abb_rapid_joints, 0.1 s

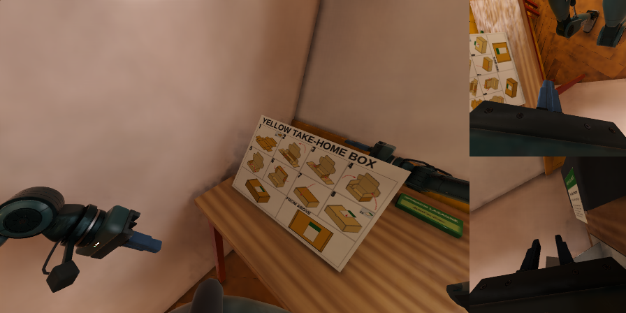R joints 61 76 -88 67 32 46 -27, 577 -480 168, 86 51 -1, -10 15 -98, 30. L joints 37 70 -45 135 96 -62 53, 316 142 133, 3 -64 -77, 0 77 -64, 0. Torso joints 373. Base. Head -7 37. Camera 115 -10 515, 79 -10 -60, -12 -99 0
T_ROB_R: MoveAbsJ [61.4,75.5,-88.1,67.5,31.5,46.0,-27.3], vmax, fine, tool0;
T_ROB_R: g_MoveTo 30.4;
T_ROB_L: MoveAbsJ [37.1,70.3,-45.0,135.0,96.1,-62.5,53.4], vmax, fine, tool0;
T_ROB_L: g_MoveTo 0.0;
Set_torso [373.3];
Set_base [0.0,0.0,0.0];
Set_head [-7.2,37.1];

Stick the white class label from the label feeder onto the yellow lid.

T_ROB_R: MoveAbsJ [56.5,70.6,-87.2,62.3,35.1,48.2,-31.4], vmax, fine, tool0;
T_ROB_L: MoveAbsJ [37.0,70.3,-44.9,135.1,96.1,-62.4,53.4], vmax, fine, tool0;
T_ROB_L: g_MoveTo 0.1;
Set_base [-0.1,-0.2,0.0];
